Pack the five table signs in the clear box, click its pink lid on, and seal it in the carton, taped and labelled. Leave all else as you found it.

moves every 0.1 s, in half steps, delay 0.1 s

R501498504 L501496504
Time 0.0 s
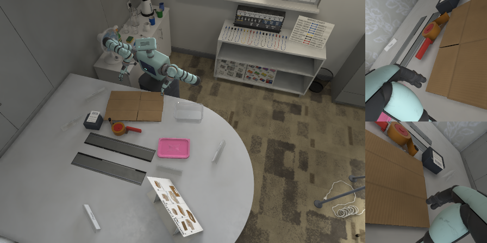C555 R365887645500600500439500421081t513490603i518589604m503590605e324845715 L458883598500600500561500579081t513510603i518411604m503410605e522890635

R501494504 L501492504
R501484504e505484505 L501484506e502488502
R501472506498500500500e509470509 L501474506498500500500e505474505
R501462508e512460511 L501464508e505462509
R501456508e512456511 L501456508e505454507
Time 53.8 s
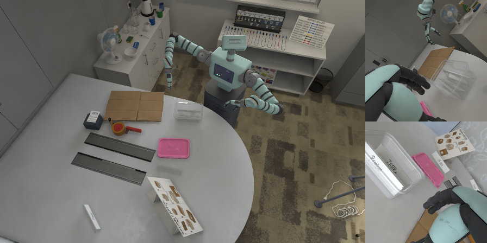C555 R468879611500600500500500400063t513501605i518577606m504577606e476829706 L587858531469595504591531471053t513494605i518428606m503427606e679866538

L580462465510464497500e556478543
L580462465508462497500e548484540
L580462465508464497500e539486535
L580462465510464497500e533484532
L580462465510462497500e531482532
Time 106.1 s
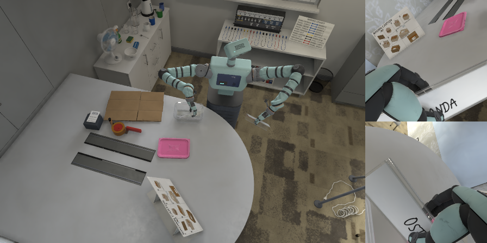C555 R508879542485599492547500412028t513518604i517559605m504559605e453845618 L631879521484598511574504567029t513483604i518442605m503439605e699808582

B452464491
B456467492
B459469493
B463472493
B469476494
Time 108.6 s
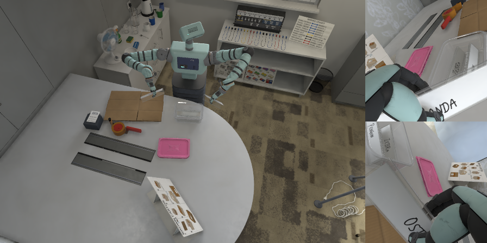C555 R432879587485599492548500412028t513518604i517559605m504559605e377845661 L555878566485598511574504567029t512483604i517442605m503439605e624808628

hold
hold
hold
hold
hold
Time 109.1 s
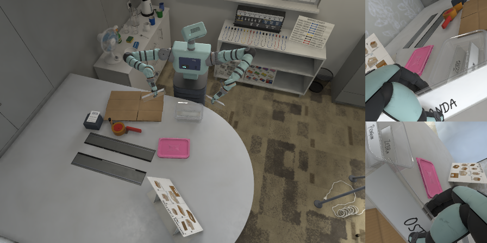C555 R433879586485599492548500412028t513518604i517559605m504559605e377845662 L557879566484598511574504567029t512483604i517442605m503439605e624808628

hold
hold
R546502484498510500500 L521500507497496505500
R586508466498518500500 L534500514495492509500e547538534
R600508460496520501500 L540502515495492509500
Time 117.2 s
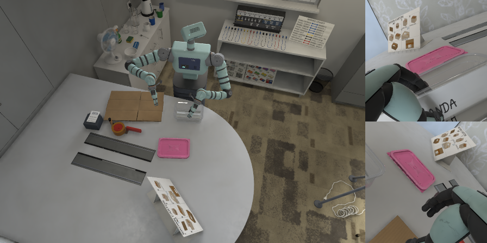C555 R440884570508600501510500400049t513509604i518570606m504570605e382853645 L506912555451586487508519598029t512483604i517442605m503439605e593907613

L500518502t500494499i500503499m500502499
Lt499500500i499500500m500499500
Lt499501500i499499500m500499500
Lt499502500i500499500m500498500
Lt499502500i500498500m500498500
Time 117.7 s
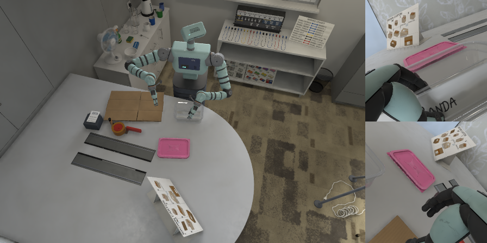C555 R440884570509600501510500400049t513509604i518570606m504570605e382853645 L506916555451586487508519598032t513484605i517440605m503438605e593908614

Lt500503500i500497500m500497500
Lm500499500
Li500497500m500499500
hold
L502496502t500499500i501498500
L502466502
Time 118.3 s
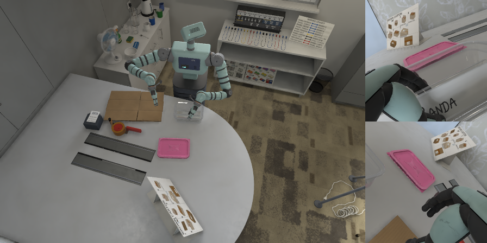C555 R440884570509600501510500400049t513509604i518570606m504570605e382853645 L506916555451586487508519598039t512487605i517436605m503435605e593908614

L502422502t501500500m500499500
R510498503500502500500 L511406505502500498500t500505500i500495500m501495500
R524500501500504498500 L525414509503500492500e501464460
R545504502499508496500 L550434513506498485500m500496500e520460467
R567506503499510496500 L575454518509498481500e539460478
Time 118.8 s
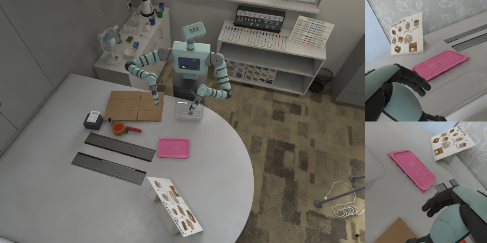C555 R445885570510599500506500400049t513509604i518570606m504570605e384853641 L512895557457589489508517598047t512491605i518431606m504431605e593900606

R581508501501512494500 L592468522513498476500
R587508500501514492500 L600474523515498474500
R587508502499514494500 L600476523515498474500
R587510502499514494500 L598478523515498474500
R559506502499508494500 L569484517509498481500
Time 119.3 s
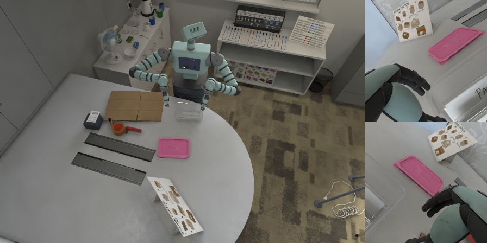C555 R468888569516599499493500400049t513509604i518570606m504570605e396857624 L539889563478598499509503600049t512491605i518430605m503430605e611886605

R523500503 L527492508505498489500
hold
hold
hold
hold
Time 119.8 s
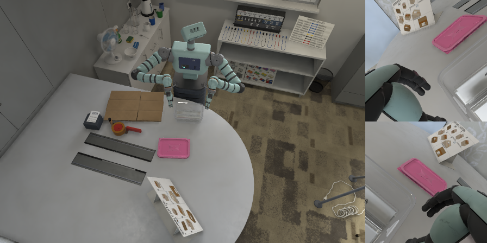C555 R471888569517598499492500400049t513509604i518570606m504570605e397857622 L542888564483598501508500600049t512491605i518430606m503430605e614882605

R503496504 L505498503
R504496501 L506498501
R502496502
L500498502
R498496502500502500500
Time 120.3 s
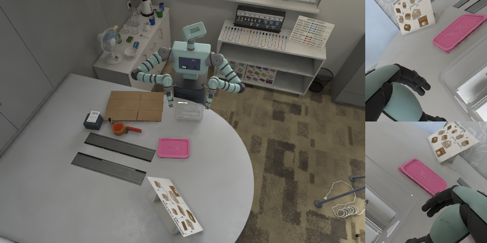C555 R472888569517598499492500400049t513509604i518570606m504570605e397857622 L543889564483598501508500600049t512491605i518430605m503430605e615882605

hold
Li500499500
Lt500503500i499496500m500505498
Lt500509501i498490501m500518490
Lt500515499i496485499m501528475
Lt500515498i496487498m502526465
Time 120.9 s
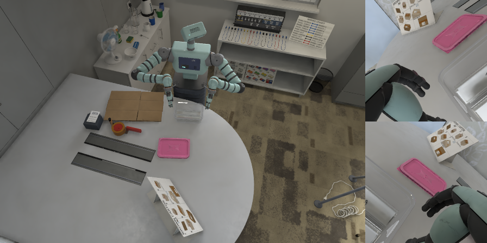C555 R472888569517599499492500400049t513509604i518570606m504570605e398857622 L543889564483598501508500600052t512497605i516422606m503443599e615882605

Lt500511498i497491498m501515472
Lm501505486
Lm501502494
Lm500500495
hold
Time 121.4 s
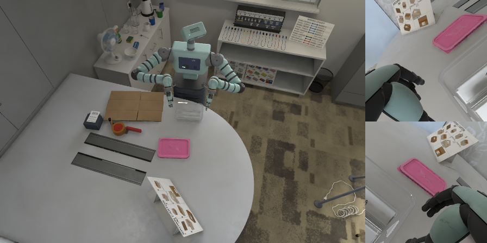C555 R472888569517599499492500400049t513509604i518570606m504570605e398857622 L543889564483598501508500600060t512511603i513412604m505463566e615882605

R497500496498500498500t500505500i500497500m500496500 L493498495t500497501i500504501m500500498
R488506469495506491500t500506500i500496500m500495500 L467500462500504500500t500491501i500509501e456518476
R476510445490514483500t500506500i500496500m500495500 L442502431500508500500t500489501i500512500e426522460
R471514433487516482500t500504500i500495500m500495500 L430504419500508500500t500488500i500508499e417514457
R470514429487516480500t500504500i500495500m500495500 L428504417498506500500t500489500e418508461
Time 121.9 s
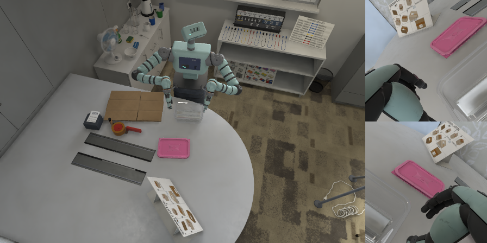C555 R470889563523597494486497401040t513514604i518567606m504566606e397861624 L536889555483598502511500599047t512503605i513423607m505463562e606885600

R472514431487518480500t500504500i500494500m500495500 L430502419498506500500t500495500e418500463
R477514435487518482500t500504500i500494500m500495500 L433502422498508500500t500497500i500502500
R481516436485516482500t500504500i500493500m500494500 L440504427496508503500t501492500i501509500m500500499
R487518435485516480500t500504500i500493500m500494500 L448504432496506503500t500498500i500503500m500500501
R493524432487518480500t500504500i500493500m500494500 L458508441496504501500t500494500i500506500m500500499
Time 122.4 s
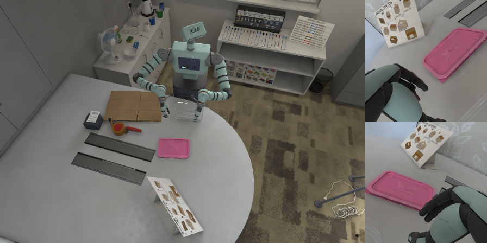C555 R463895540540589478469490406024t513520604i517557606m504557606e401872624 L516891530483598505519498598030t513490604i513432605m505463562e581882588

R501528431487518482500t500504500i500493500m500494500 L467512448496502501500t500502500i500497500m500500501
R509534430485516482500t500504500i500493500m500494500 L478516457i500497500
R515538429485516482500t500504500m500495500 L487518463
R519540431487518482500t500505500i500497499 L492518471
R521540433487516482500t500505500 L496520474
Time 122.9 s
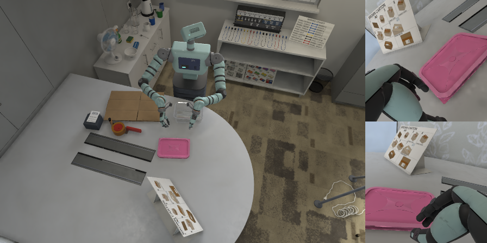C555 R464904519551577462452488413010t513526605i517547606m504548606e414883618 L509896517483598505520499598032t513491604i513430605m505464563e572879586

R520538439488514484500t500505500 L497518476
R517538449490514487500t500503499i500498499m500499499 L497514480
R513538464493510491500t500506498i500496499m500497499 L498508488
R509536477493506493500t500501500i500501501m499500500 L497504494
R503532492495504497500i500502501m500501500
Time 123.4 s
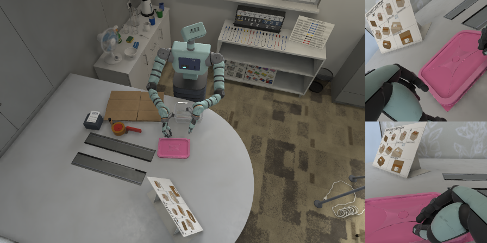C555 R469916504555567450442488419000t513533603i517544604m504546605e430887614 L508901511483598504520500598032t513492604i513430605m505464563e569878585

R501528504
R501518520 L501496504
R499510536e481518521
R498504547
R497502553t499500500
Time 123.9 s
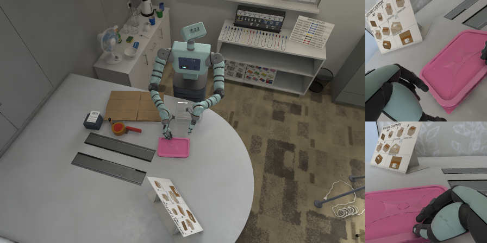C555 R469921507555566449441488420003t513532604i517547605m504547605e429891617 L508901511483598504520500598032t513492604i513430605m505464563e569878585

R498500557
R497500555m499499500
R497500555
R499500555t499500500
R499502555e477518535
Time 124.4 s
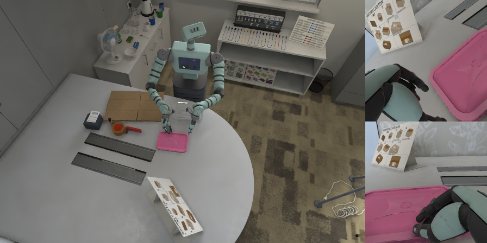C555 R468921523555566448441487421003t513532604i517547605m503547605e420900630 L507901511483598504520500598032t513492604i513430605m505464563e569877585

R497496549m500499501e476510530
R489476526e477494509
R482456498502498502500
R470456488505494505500m500500499
R464462485509488509500 L502498502500502500500
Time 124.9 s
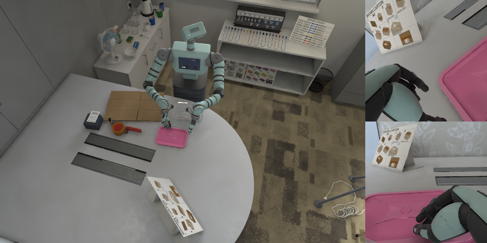C555 R464916530555567450442488420002t512532604i517547605m503546606e413897632 L507901511483598504520500598032t513492604i513430605m505464563e569878585

R453470484512482513500
R446474485514478516500m500501500 L501496504
R444478485517476518500
R443478483517476520500
R443478483515478520500
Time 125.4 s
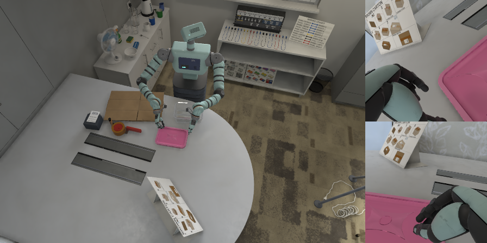C555 R452910525553578467457491410002t512532604i517547605m503547605e403881627 L507901511483598504521500598032t513492604i513430605m505464563e569878585

R445478483515478518500
R445478483517476518500
R452480486514478516500
R473486494508488511500
R494494501
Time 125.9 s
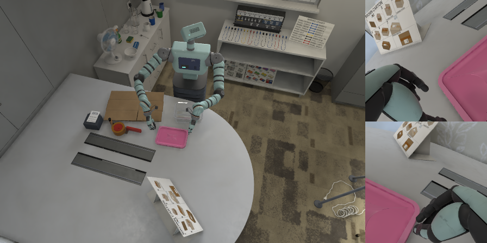C555 R436906521543590489479499402002t512532604i517547605m503547605e402867620 L507901511483598504521500598032t513492604i513430605m505464563e569878585

hold
hold
hold
hold
hold
R505496503
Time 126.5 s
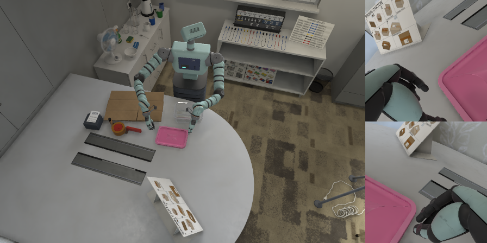C555 R435905521541591491480499402002t512532604i517547605m503547605e402866620 L507901511483598504521500598032t513492604i513430605m505464563e569878585

hold
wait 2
Rt500498501i500503501m500499500
Rt500489502i500514502m501493493
Rt500474502i498529502m502487478
Rt500465499i497535498m502489465
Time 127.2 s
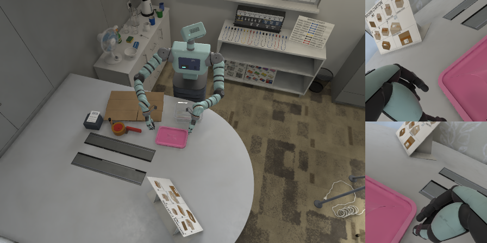C555 R435905521541591491480499402007t512529605i518551607m503545603e402866620 L507901511483598504521500598032t513492604i513430605m505464563e569878585

Rt501468497i496528496m501496469
Rm500503480
Rt500491498
Ri499503499
hold
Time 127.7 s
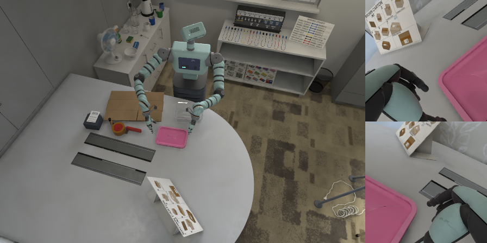C555 R435905521541591491480499402060t513490603i513588604m505537562e402866620 L507901511483598504521500598032t513492604i513430605m505464563e569878585

hold
R506506503503500508500t500508501i500495501 L502510500500498500500
R511514505504500518500t500514501i500490501 L502524498
R511516505505498522500t500515501i500488501 L501528496
R511514507505498520500t500511500i500487500 L501528496
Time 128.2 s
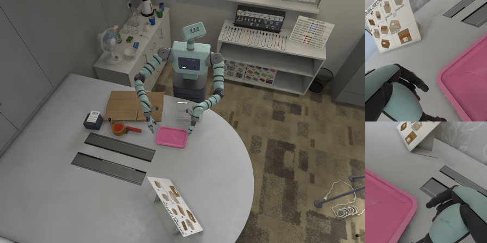C555 R436909521531595494481500402043t513502605i513579605m505537562e404866618 L507906510483598504520500598032t513492604i513430605m505464563e568879586

R513516506505500520500t500507500 L502530498498498500500
R511520505504500518500t500502500i500499500 L502530498
R509526505502500514500t500503500i500498500 L500532500
R507534505501500510500t501512499i501488499m500500498 L500538502
R505542503t500501500i500498500m500499500 L500544502
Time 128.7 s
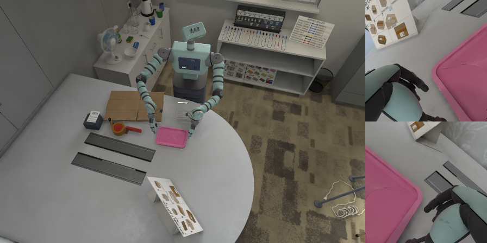C555 R438916522518598497481500402029t513511605i513568605m505537562e407867616 L507916509483598503519500598032t513492604i513430605m505464563e567882587

R502542502t500497500m500500501 L500542502
R500524502m500500501 L500524502
hold
hold
hold
L503496504
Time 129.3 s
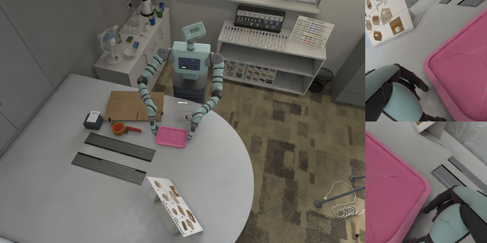C555 R438923522517598497481501402032t513509605i513570605m505537562e409870616 L507923508483598503519500598032t513492604i513430605m505464563e566884588

hold
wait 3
R501498504 L503500504
R501502504 L503504504
R502506502 L501506504500498500500
R502508502 L501508504
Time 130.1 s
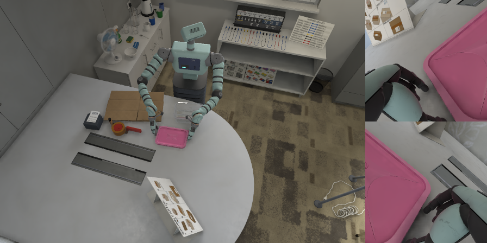C555 R438924522517598497481501402032t513508605i513570605m505537562e409871616 L507924509483598503519500598032t513492604i513430605m505464563e566884589

R501508504498500500500 L502508502
R500496502500500500500 L502496502
L500496502
R502498500
hold
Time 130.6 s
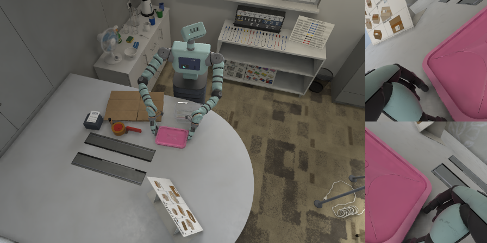C555 R438924522517598497481501402032t513509605i513570605m505537562e410871616 L507924509483598503518500598033t513492604i513430605m505464563e565884588

hold
Ri500501500
hold
R506498501t499500500 L496498503
R512498500498500500500 L493498505500502500500
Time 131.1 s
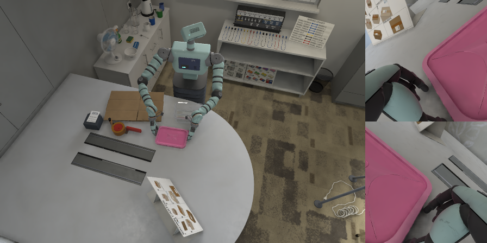C555 R438924522517598497481500402032t513508605i513570605m505537562e410871616 L507924509483598503518500598033t513492604i513430605m505464563e565884588

R514498502 L491498505
R514494502 L491494505
R510478503t501500500 L495478507t501499500
R509456507 L497456510
R509440523t503500500 L501440524
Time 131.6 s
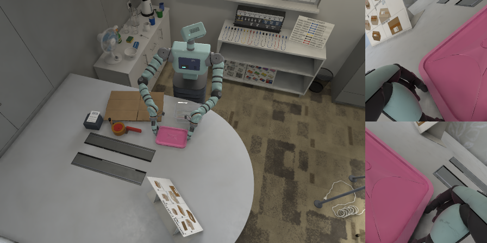C555 R440921522517598496481500402032t510509604i512571605m505537562e409869616 L505921509483599503519500598033t511492604i512429605m505464563e565884588

R513428539500498500500i501499500 L505428540t503500500
R517420554t504499500 L510422555t504500500
R524422561i502499500 L515422565
R535436564500496500500t504500500 L528436571502498500500i502501500
R547452562502494500500 L540454573502496502500t505500500
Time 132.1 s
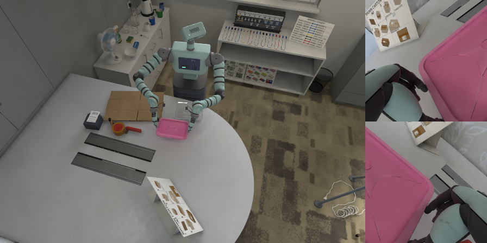C555 R443904533516599496481499402033t511508604i512570605m505537562e400862621 L508904520483599502519501598033t511492604i512429605m505463563e573885589

R561470560502494498500t505500501 L553472576502496502500t505500501e557518520
R571484561502492498500 L563486576502494500500t506499501
R577492560502492500500i502500501 L569494577502494500500
R579496562502492500500t505500500 L569496579504494499500
R577496562502490498500 L567498580504494499500t506499500i502501501
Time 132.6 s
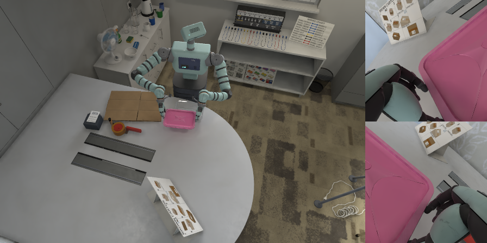C555 R460898551516599497487499401033t511508605i512570605m505537562e398859623 L525898542483598501513501599032t511492605i512430605m505463563e594893599

R571496561500492498500t503502500i501496500 L563498578502494500500
R556500557500494498500t502506499i501491499m500500498 L548500570502496500500t507499500
R540502553502494498500t502510499i501488499m500500497 L530504560502496500500
R523506549i501493499 L513506553t503496500i501502500m500500499e522510525
R512508541t502504500i502498500m500500497 L502506544t502492499i500506499m500500497e510512517
